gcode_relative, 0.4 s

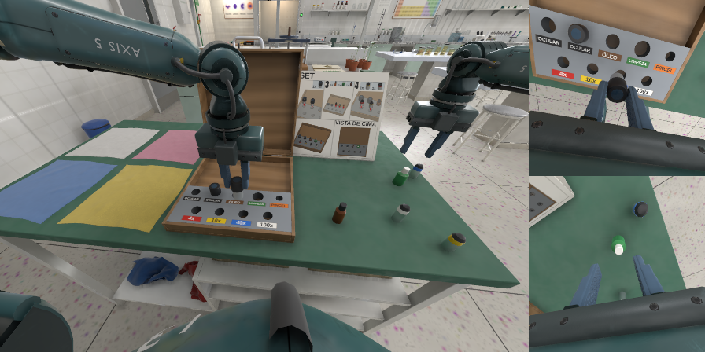R 568 -368 924, 0 -1 -100, -28 -96 1, 48. L 387 95 929, 1 1 -100, 0 -100 -1, 28. Base. Head 6 40. Camera 114 8 1181, 76 8 -64, 10 -100 0

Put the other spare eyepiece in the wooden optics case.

T2 G91 G1 X18.0 Y66.8 Z-0.2 A-0.2 B0.0 C0.0 S23.0
